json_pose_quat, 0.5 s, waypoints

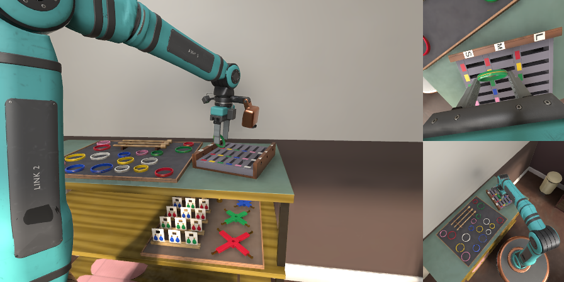R 479 -440 94, 4 7 -100, 81 -59 -1, 61. Camera -341 -292 314, 95 -13 -27, -14 -99 -3
{"arm": {"position": [0.479, -0.440, 0.094], "rotation": [0.021, -0.890, -0.455, -0.036], "gripper": 0.061}}

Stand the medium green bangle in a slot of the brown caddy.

{"arm": {"position": [0.476, -0.492, 0.075], "rotation": [0.073, -0.879, -0.449, -0.144], "gripper": 0.059}}
